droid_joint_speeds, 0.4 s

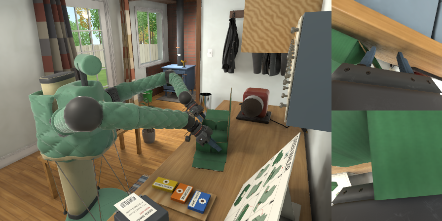R joints 120 42 -125 113 -127 54 -91, 854 -185 33, 76 2 -65, 1 100 4, 3. L joints 103 51 -102 122 -126 55 -103, 774 130 28, 69 -29 -66, 22 96 -18, 59. Torso joints 482. Base. Camera 852 -1141 570, -24 91 -34, 97 24 -4

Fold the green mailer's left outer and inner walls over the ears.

[0.02, -0.02, -0.02, 0.00, 0.01, 0.01, -0.01, 1.00, -0.10, 0.05, 0.16, -0.32, 1.33, -0.89, -1.21, 0.45, 0.000, 0.000, 0.000, -0.002]
